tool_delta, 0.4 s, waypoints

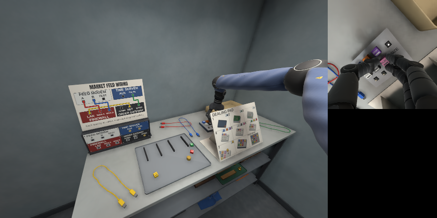R 428 538 801, 0 100 2, 88 1 -47, 14, tips 0 -18 177, 15 18 178, -15 18 178. Base. Camera 594, 0 46 89, 100 0 0

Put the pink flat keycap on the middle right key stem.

R500501505500500500487t500505498i500496499m500498500 B500500500
